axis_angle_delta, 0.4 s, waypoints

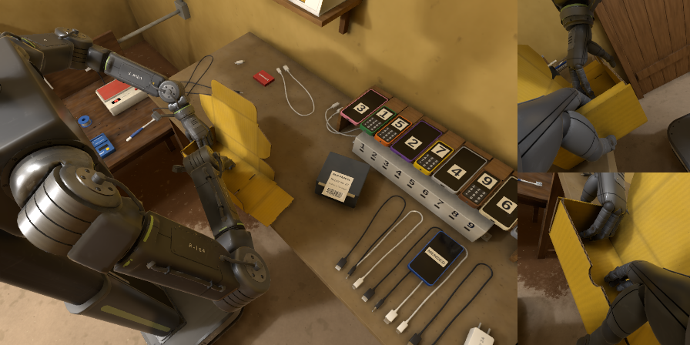R 336 -29 872, -13 -7 -99, 78 60 -15, 81, tips 13 -7 103, 18 89 104, 4 90 105, -10 90 102, -23 88 86. L 352 104 868, -18 -14 -97, -15 98 -12, 9, tips 13 -29 102, 17 -50 103, 4 -51 104, -11 -54 101, -23 -53 92. Base. Camera 167 -533 1668, 29 46 -84, 77 -64 -9

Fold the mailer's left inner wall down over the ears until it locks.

right position: -0.6 -0.2 -1.4; rotation: -0.37 0.92 0.13 4.1; gripper: 6.9; thumb: -0.2 0.0 0.0; index: 0.0 0.0 0.0; middle: 0.5 -1.1 0.3; ring: 0.0 0.0 0.0; little: 0.0 0.0 0.0
left position: 0.0 0.1 -1.0; rotation: -0.72 0.49 0.48 0.4; gripper: 0.0; thumb: 0.4 -2.8 -1.4; index: 0.0 1.4 -0.4; middle: 0.0 1.1 -0.3; ring: 0.0 0.4 0.0; little: 0.0 0.2 0.0
base: 0.0 0.0 0.0
